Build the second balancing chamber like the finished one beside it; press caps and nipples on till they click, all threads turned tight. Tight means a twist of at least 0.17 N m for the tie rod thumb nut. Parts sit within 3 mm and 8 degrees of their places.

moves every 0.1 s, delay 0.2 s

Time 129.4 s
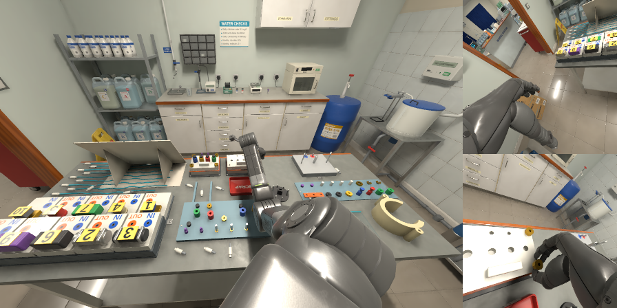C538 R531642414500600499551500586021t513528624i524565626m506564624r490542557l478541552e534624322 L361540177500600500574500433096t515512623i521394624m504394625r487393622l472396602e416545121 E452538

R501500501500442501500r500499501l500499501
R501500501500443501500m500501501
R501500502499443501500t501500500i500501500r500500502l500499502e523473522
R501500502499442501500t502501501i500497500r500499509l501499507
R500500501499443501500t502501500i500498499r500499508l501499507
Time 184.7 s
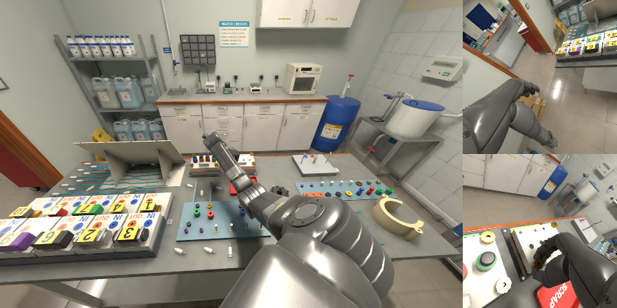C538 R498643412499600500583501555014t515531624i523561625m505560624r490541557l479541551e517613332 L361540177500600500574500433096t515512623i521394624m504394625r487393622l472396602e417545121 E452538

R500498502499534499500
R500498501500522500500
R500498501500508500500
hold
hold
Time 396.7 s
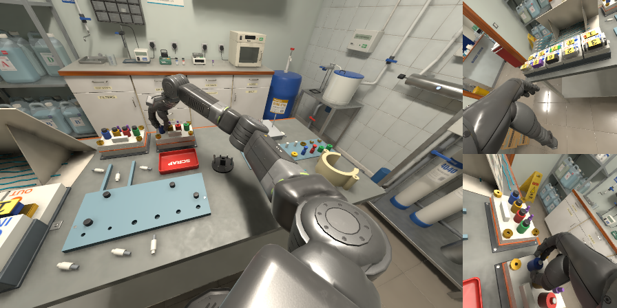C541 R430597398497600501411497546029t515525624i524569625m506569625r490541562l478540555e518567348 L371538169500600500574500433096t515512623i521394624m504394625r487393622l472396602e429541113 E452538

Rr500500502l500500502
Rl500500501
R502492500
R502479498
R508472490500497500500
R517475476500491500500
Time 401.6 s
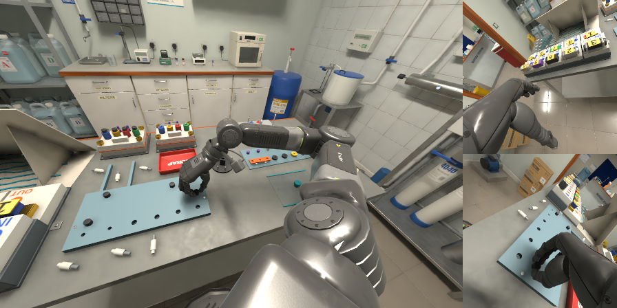C541 R479607324496600499409496458012t515530624i524556625m506558625r490541566l478539559e578567340 L371538169500600500574500433096t515512623i521394624m504394625r487393622l472396602e428542113 E452538

R492462526500507499500t500506498i499497499m499496498r500500497
R491471532499512500500r500500497l500500498
R489480537499516500500l500500498
R488487542500519500500t500507498m500496498r500500497l500501498
R486493546501519500500l500501498
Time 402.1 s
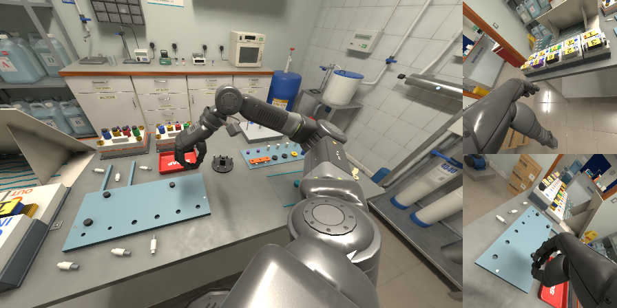C541 R475588336497600498405496469011t515532624i523557625m506558626r490541561l479539555e572565343 L371538169500600500574500433096t515512623i521394624m504394625r487393622l472396602e429541113 E452538

R486497549501519500500t500508498r500501498
R484499551500519500500i500497499m500495498r500501498l500501498
R484500552500519500500
R484500552501519500500r500501498
R485500553501519500500l500501499e478499506
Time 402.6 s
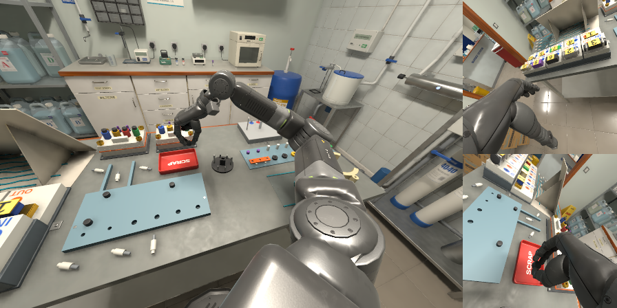C541 R468585361497600499400497503011t515532624i524557625m506558625r490541558l478541552e564566346 L371538169500600500574500433096t515512623i521394624m504394625r487393622l472396602e428541113 E452538

R485500552501519500500
R485500552501519500500
R484501552501519500500
R485501550501518500500
R486503547501518500500r499501499
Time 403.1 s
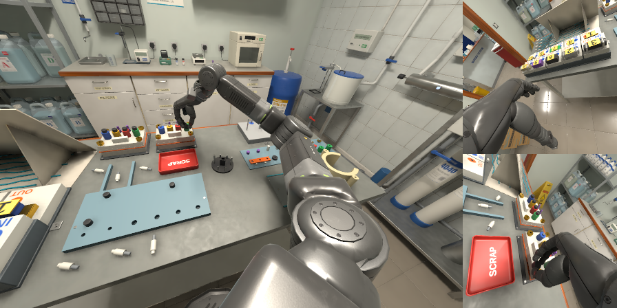C541 R460585388497600500407497537011t515532624i524557625m506558625r490542557l478542551e551567349 L371538169500600500574500433096t515512623i521394624m504394625r487393622l472396602e429542113 E452538

R489508537501515500500
R493515522
R497515510502503500500
R500508503
hold
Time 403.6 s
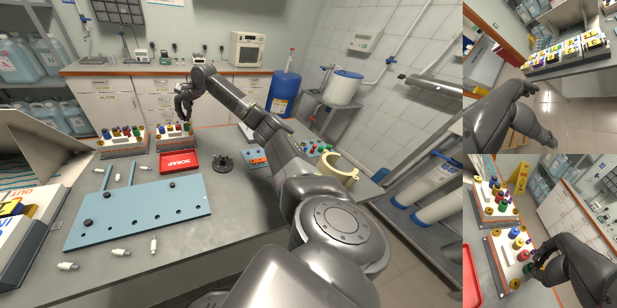C541 R455589406498600501418498557011t515532624i524557625m506558625r489543556l478542551e537566351 L371538169500600500574500433096t515512623i521394624m504394625r487393622l472396602e429542113 E452538

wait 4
R501500500
hold
hold
hold
R500502500t500513496i499495498m500493497
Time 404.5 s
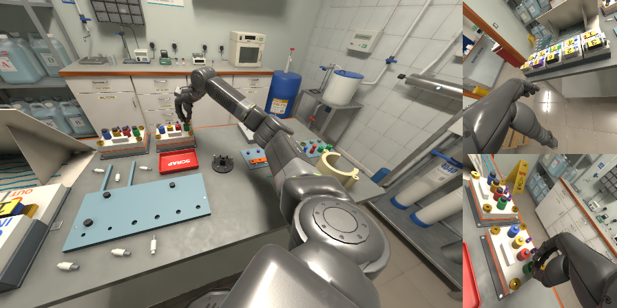C541 R455591406497600502418497557011t515532624i524557625m506558625r489543556l478542551e537567350 L371538169500600500574500433096t515512623i521394624m504394625r487393622l472396602e429542113 E452538

R500505501t501519494i498492497m499490495
R500506501
R500505500t501519494m499489495
R500503500i498492497
R501501500
hold
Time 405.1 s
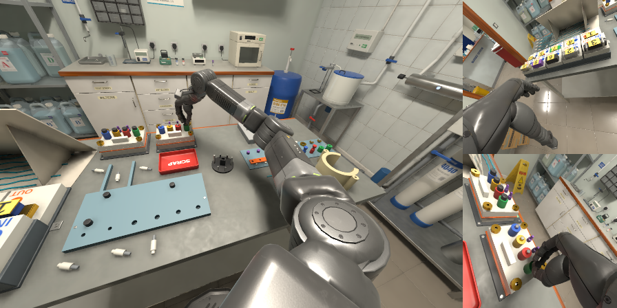C541 R455593406498600502418497557009t515533624i524557625m505558625r489543556l478542551e537568350 L371538169500600500574500433096t515512623i521394624m504394625r487393622l472396602e429542113 E452538

hold
hold
R500501500t501516494m500490495
Rt500512496i499495498m500493497
R500501500t500504499i500498499m500497499
Rt500499500i500501500m500501500
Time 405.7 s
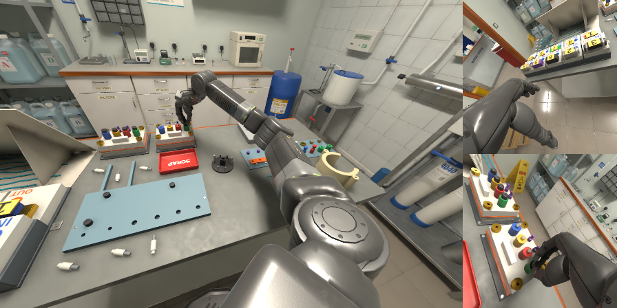C541 R455594406497600502418497557009t515533624i523557625m505558625r489543556l478542551e538568350 L371538169500600500574500433096t515512623i521394624m504394625r487393622l472396602e429542113 E452538

Rt500499500i500502500m500501500
Rt500499500i500502500m500502500
Rt500498500i500502500m500502500
Rt500496500i500504500m500504500
Rm500504500
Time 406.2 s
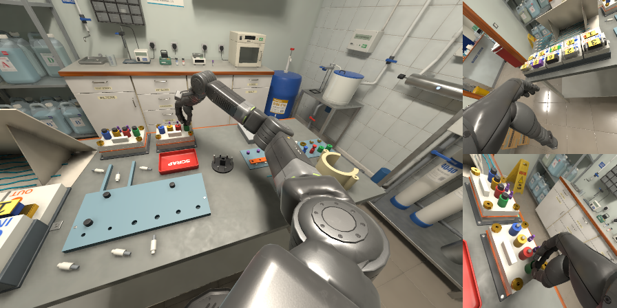C541 R455594406497600502418497557014t514531624i524559625m505560625r489543556l478542551e538569350 L371538169500600500574500433096t515512623i521394624m504394625r487393622l472396602e429542113 E452538

Rt500499500i500504500m500504500r500499502l500500502
Ri500503500r500498506l501498505
Rt501501500m501501500r500499504l501497505
R501496501l501498505
R501493501t500503500i500499500m501497500r500499506l501499504
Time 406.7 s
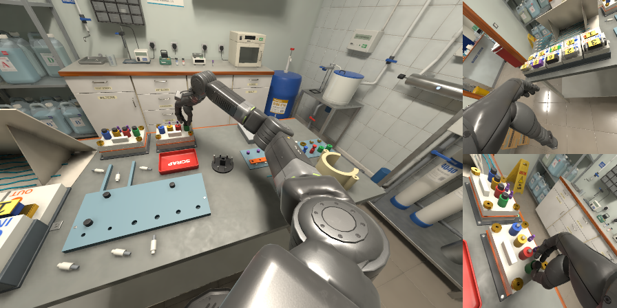C541 R455594406498600502418497557022t514528624i524564625m505565625r490541560l478541554e538569350 L371538169500600500574500433096t515512623i521394624m504394625r487393622l472396602e429542113 E452538

R500490500t500505500i500497500m500495500
R499490500m500495500
R499493501t500504500i500497500m500495500
R500497501t500504500i500497500m500495500
Rt500504500i500497500m500495500
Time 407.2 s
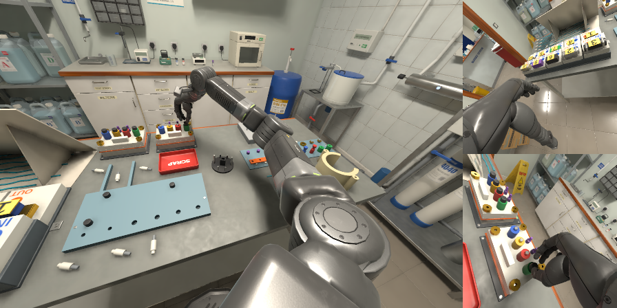C541 R454590406497600502418497557014t515533624i524562625m506560625r490540566l479539559e537567350 L371538169500600500574500433096t515512623i521394624m504394625r487393622l472396602e429542113 E452538

Rt500504500i500496500m500494499
Rt500504500i500496500m500494499
R501501500t500504500i500496500m500495500
R501505500t500504500i500496500
R501509500t500504500i500496500m500499500
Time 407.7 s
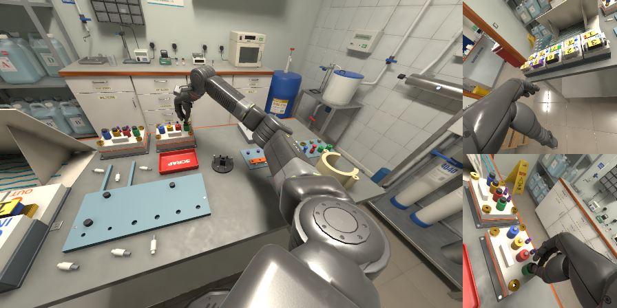C541 R454590407497600502418497557001t515538624i524557625m506552625r490540566l479539559e536567350 L371538169500600500574500433096t515512623i521394624m504394625r487393622l472396602e429542113 E452538

R501511501t500502500i500496500
R501516501t500504499i499500500m500499500
R501520502t501508497i499499499m500497499r500500498l500500499e505504499
R500523502t501508497r500500497l500500498
R500524502l500500497
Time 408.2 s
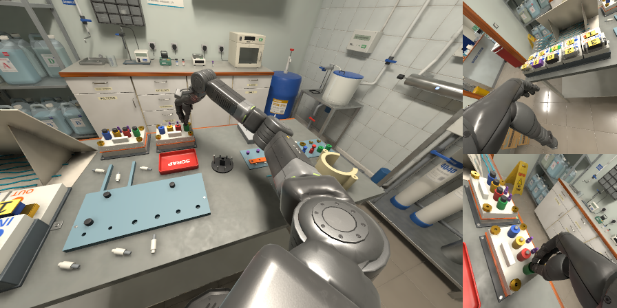C541 R454592407496600503418495557000t515540625i523552625m506549624r490540566l479539559e537568351 L371538169500600500574500433096t515512623i521394624m504394625r487393622l472396602e428542114 E452538

Rt501508497r500500497
Rt501509497i500498499m499498500r500500497l501501498
Rt501510497i500497499l501501498
Rt502511497i499497499m500497500r500501497l501501498
R500517503t502513496i499497499l500501498
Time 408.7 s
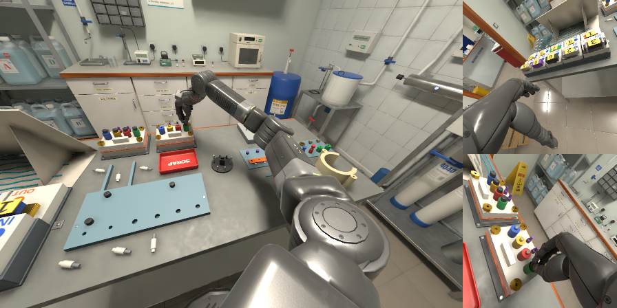C541 R454592408496600504418494557000t514541624i523552624m506548623r490540562l479540556e537568352 L370538170500600500574500433096t515512623i521394624m504394625r487393622l472396602e428542115 E452538

R500506503t502514495m500496499r500501497l500500498
R499499502
R499495501i499496498r500501498l500501498
R500495500t501512496i499497499m499496499r500501498
Rt500506498i500499500m500499499r500501499
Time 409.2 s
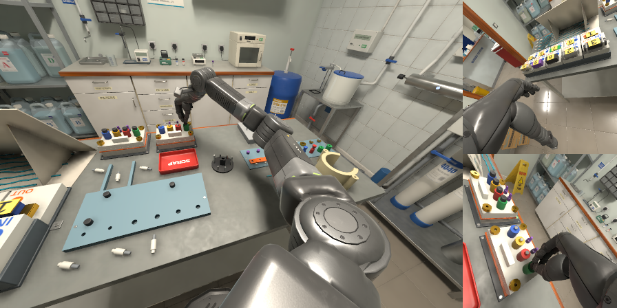C541 R454591407498600502418497558000t516542624i523552625m506548624r490541558l478540553e537567351 L370538169500600500574500433096t515512623i521394624m504394625r487393622l472396602e428541114 E452538

Rt500507498m500498499r500501500l501500501
R501499500t500508497i500497499m500497498r500500501
Rt500509496r500500501
R500498499t500510496
R500490492500498500500t500503498i499501499m500502499r500500502l501499501
R501483482500495500500t499491501i500510501m500512501r500499504l501498503
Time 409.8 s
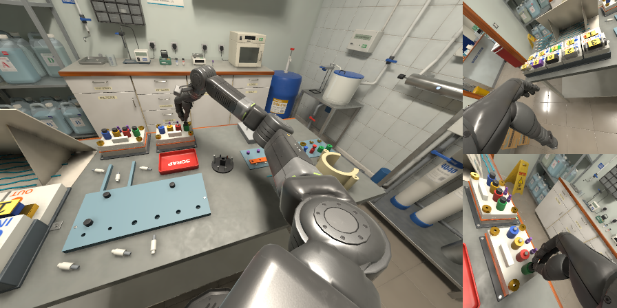C541 R454590407497600502418497557000t516543624i524552625m506549624r490542558l479541553e537566351 L371538169500600500574500433096t515512623i521394624m504394625r487393622l472396602e429542113 E452538

R502486467500491500500t499483501i502515501m501518501l501497504
R503494454499488500500t499483501i500514501m500516501l500499505
R503499448499487500500r500500502
R503500446499486500500t500495500i499503500r500500502l500500503
R502500445499486500500r500500502
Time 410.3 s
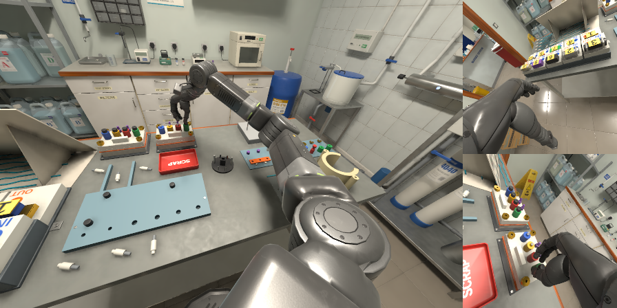C541 R455585394497600502412497548021t515530624i525566625m507565625r490541562l479539557e543566350 L371538169500600500574500433096t515512623i521394624m504394625r487393622l472396602e429542113 E452538

R502500446499486500500r500500502l500500501e516500498
R502500446499486500500r500500502
R503501446499486500500
R502503446499485500500
R502507448499484500500
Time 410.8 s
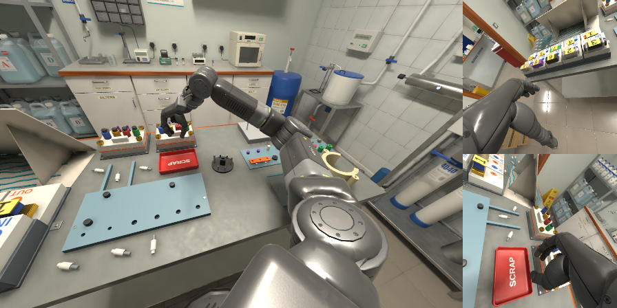C541 R456585365497600501403496525029t515525624i524568625m506569625r490541565l479539560e552567349 L371538169500600500574500433096t515512623i521394624m504394625r487393622l472396602e429541113 E452538

R502516451499485500500
R502526457499486500500
R501536469500492500500
R501542479500497500500
R501539489
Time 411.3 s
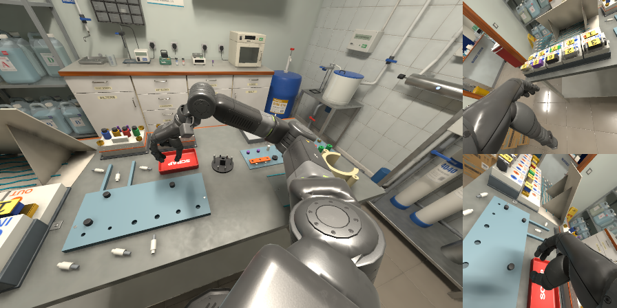C541 R457591339496600500400496498029t515525624i524568625m506569625r490541566l479539560e555571348 L371538169500600500574500433096t515512623i521394624m504394625r487393622l472396602e429541113 E452538

R500528497499500500500
R500515500
hold
hold
hold
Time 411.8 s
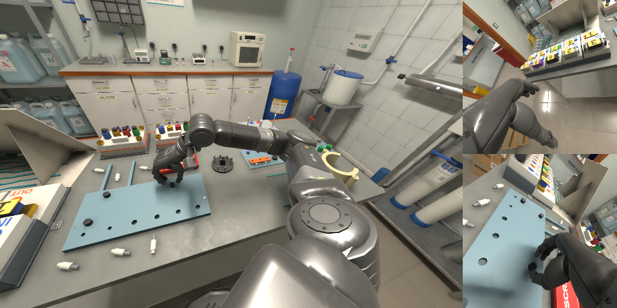C541 R457608333497600500400497496029t515525624i524568625m506569625r490541566l479539560e558576346 L371538169500600500574500433096t515512623i521394624m504394625r487393622l472396602e429541113 E452538

R500509501t500505500i500495500m500496500
R500516501
R501514501t500505500i500494500m500496500
Rt500504500i500494500m500496500
Rt500504500i500494500m500496500
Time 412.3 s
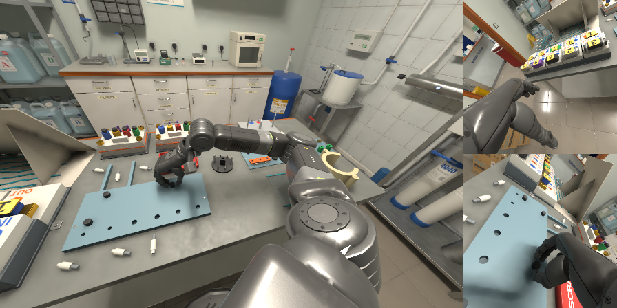C541 R457612333497600500400497496021t515529624i524564626m506565625r490541566l479539560e558577346 L371538169500600500574500433096t515512623i521394624m504394625r487393622l472396602e429541113 E452538

Rt500504500i500494500m500496500
Rt500505500i500494500m500495500
Rt500500499i500499499m500495500
Rt500504499i499497499m500499500
R500493501t501509497i499496498m500499498r500500498l500500498
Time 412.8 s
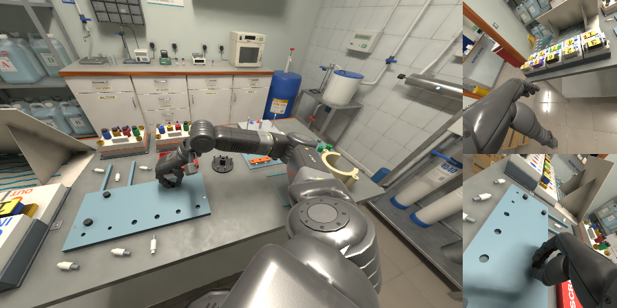C541 R457612333497600500400497496012t515532625i524557626m506560626r490541566l479539560e559578346 L371538169500600500574500433096t515512623i521394624m504394625r487393622l472396602e429542113 E452538

R500479502t501512497i499495499m500498498r500500497l501500497e497490503
R499464506t501510497
R498454513t501509498m500496499r500500497l501501497
R496454523500503500500r500500497
R495460533500508500500t501508498i499494498l500500498
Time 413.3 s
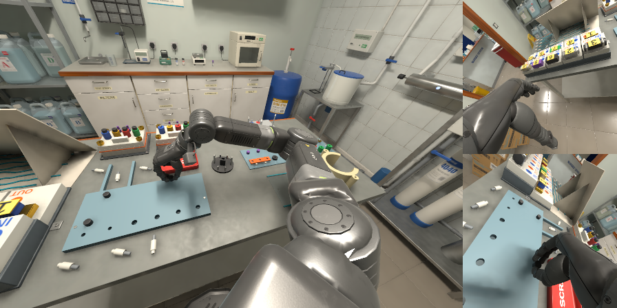C541 R457602334497600500400497496010t515533624i524557626m507560625r490541563l479539557e558574347 L371538169500600500574500433096t515512623i521394624m504394625r487393622l472396602e429542113 E452538

R493469542500513500500r500500497l500500498
R492479549500515500500
R492489552500516500500i499495498m499496498r499501497l500501498
R492495554500516500500
R492499555500515500500
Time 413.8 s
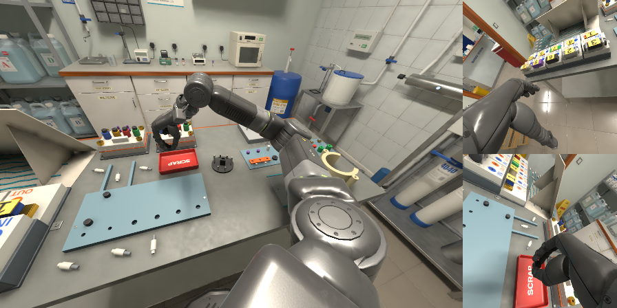C541 R454585354497600500401497514010t515533624i524557626m507560625r491541559l479540554e551569349 L371538169500600500574500433096t515512623i521394624m504394625r487393622l472396602e429542113 E452538

R492500555501514500500r500501498l500501498
R492501554501514500500e482494502
R491500554501515500500
R492501554501515500500
R492503553501515500500
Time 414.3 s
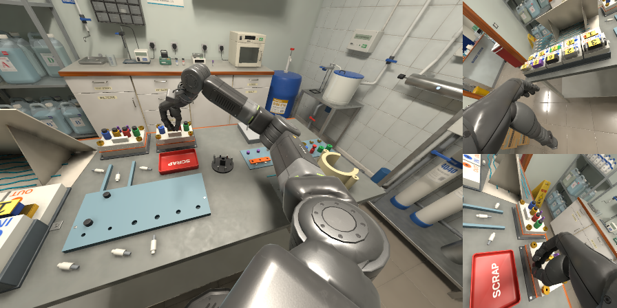C541 R449585382497600500408497540010t515533624i524556626m506560625r490542556l478541551e542567350 L371538169500600500574500433096t515512623i521394624m504394625r487393622l472396602e429542113 E452538

R494508543501512500500
R496515526501507500500
R498516512
hold
R501501501501500501500
